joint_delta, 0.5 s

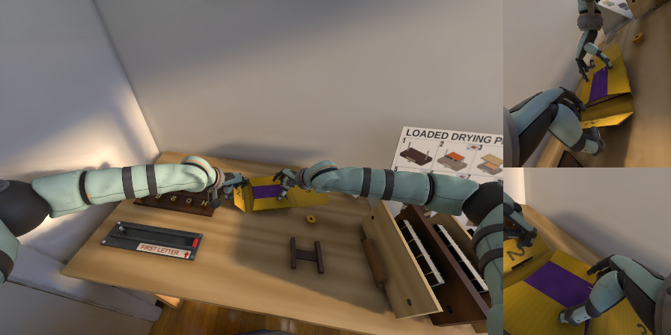R joints 71 70 -73 110 58 -45 97, 559 -172 850, 3 42 -91, 100 -2 3, 52, tips 19 -6 103, 13 81 105, 5 37 62. L joints 88 43 -82 96 75 -39 37, 546 -27 859, 8 -13 -99, -55 82 -16, 22, tips 16 -16 89, 14 -63 92, 5 -37 63. Torso joints 192. Base. Head -8 32. Camera 180 -13 1317, 72 -12 -68, -14 -99 3

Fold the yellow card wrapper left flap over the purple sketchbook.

R498495498497498499501498t499500500i500497501 L490514510517481488556507t499506503i499492502m500500500 B500500500 E501500
